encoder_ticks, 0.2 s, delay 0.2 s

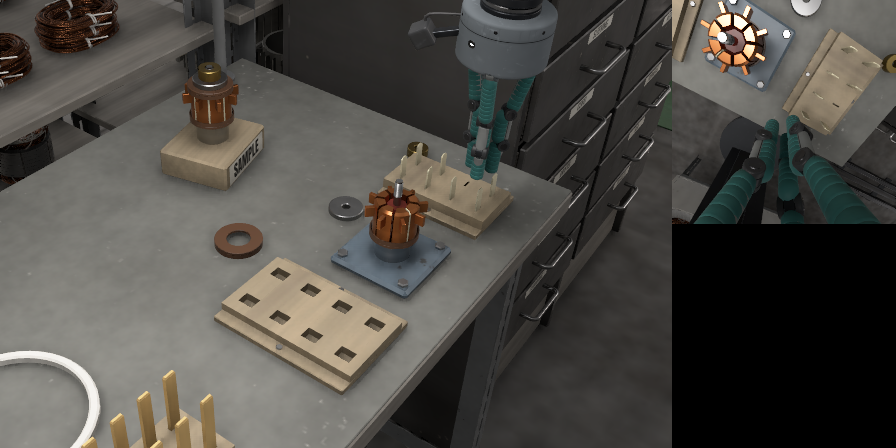R joints -41 56 24 114 -12 48 86, 499 20 117, 1 0 -100, 92 -39 1, 12. Torso joints 735. Camera 247 849 689, 37 -69 -62, -86 -50 4
1578,2686,2317,3349,1907,2598,3021,12,735

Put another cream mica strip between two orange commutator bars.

1669,2694,2385,3355,1927,2517,2492,12,736
